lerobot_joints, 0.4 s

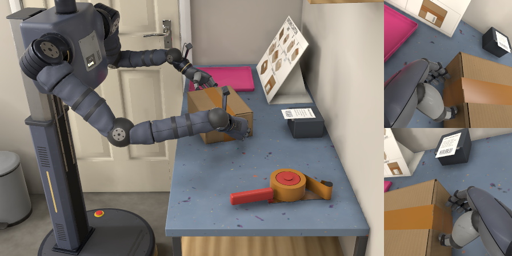R joints 44 3 -26 58 66 -69 22, 611 53 76, -45 72 -53, 89 34 -29, 57, tips 8 13 123, 21 84 125, 4 85 126, -13 85 122, -28 87 109. L joints -23 39 14 123 45 -48 80, 460 311 76, 44 -73 -53, -71 -64 29, 58, tips 7 -11 123, 21 -84 126, 4 -84 125, -13 -85 121, -28 -87 109. Torso joints 735. Base. Camera 902 -1398 889, -25 84 -49, 96 27 -4
{"right_j1.pos": 44.4, "right_j2.pos": 3.3, "right_j3.pos": -26.4, "right_j4.pos": 58.3, "right_j5.pos": 66.2, "right_j6.pos": -69.3, "right_j7.pos": 21.6, "right_grip.pos": 59, "right_thumb_x.pos": 8.4, "right_thumb_y.pos": 12.6, "right_thumb_z.pos": 123.5, "right_index_x.pos": 21.0, "right_index_y.pos": 84.4, "right_index_z.pos": 125.5, "right_middle_x.pos": 3.6, "right_middle_y.pos": 84.5, "right_middle_z.pos": 125.7, "right_ring_x.pos": -12.5, "right_ring_y.pos": 84.6, "right_ring_z.pos": 121.7, "right_little_x.pos": -27.7, "right_little_y.pos": 86.9, "right_little_z.pos": 109.1, "left_j1.pos": -22.7, "left_j2.pos": 38.5, "left_j3.pos": 13.6, "left_j4.pos": 123.2, "left_j5.pos": 44.7, "left_j6.pos": -48.0, "left_j7.pos": 79.8, "left_grip.pos": 61, "left_thumb_x.pos": 7.3, "left_thumb_y.pos": -11.1, "left_thumb_z.pos": 123.1, "left_index_x.pos": 21.0, "left_index_y.pos": -84.3, "left_index_z.pos": 125.5, "left_middle_x.pos": 3.9, "left_middle_y.pos": -84.3, "left_middle_z.pos": 125.3, "left_ring_x.pos": -12.6, "left_ring_y.pos": -85.2, "left_ring_z.pos": 121.4, "left_little_x.pos": -27.8, "left_little_y.pos": -86.6, "left_little_z.pos": 109.1, "t1.pos": 734.8, "forward.pos": 0.0, "left.pos": 0.0, "turn_left.pos": 0.0}

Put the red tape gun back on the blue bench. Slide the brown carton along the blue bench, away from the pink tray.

{"right_j1.pos": 42.0, "right_j2.pos": 6.1, "right_j3.pos": -25.4, "right_j4.pos": 64.3, "right_j5.pos": 66.0, "right_j6.pos": -70.4, "right_j7.pos": 24.9, "right_grip.pos": 65, "right_thumb_x.pos": 22.5, "right_thumb_y.pos": 6.7, "right_thumb_z.pos": 125.2, "right_index_x.pos": 21.1, "right_index_y.pos": 84.6, "right_index_z.pos": 125.5, "right_middle_x.pos": 3.6, "right_middle_y.pos": 84.7, "right_middle_z.pos": 125.7, "right_ring_x.pos": -12.4, "right_ring_y.pos": 84.2, "right_ring_z.pos": 121.8, "right_little_x.pos": -27.6, "right_little_y.pos": 87.0, "right_little_z.pos": 109.0, "left_j1.pos": -18.8, "left_j2.pos": 35.9, "left_j3.pos": 9.5, "left_j4.pos": 125.8, "left_j5.pos": 39.0, "left_j6.pos": -52.2, "left_j7.pos": 83.1, "left_grip.pos": 64, "left_thumb_x.pos": 23.1, "left_thumb_y.pos": -7.4, "left_thumb_z.pos": 124.3, "left_index_x.pos": 21.0, "left_index_y.pos": -84.6, "left_index_z.pos": 124.7, "left_middle_x.pos": 3.9, "left_middle_y.pos": -85.0, "left_middle_z.pos": 125.5, "left_ring_x.pos": -12.7, "left_ring_y.pos": -85.2, "left_ring_z.pos": 121.4, "left_little_x.pos": -27.7, "left_little_y.pos": -86.4, "left_little_z.pos": 109.1, "t1.pos": 734.5, "forward.pos": 0.0, "left.pos": 0.0, "turn_left.pos": 0.0}
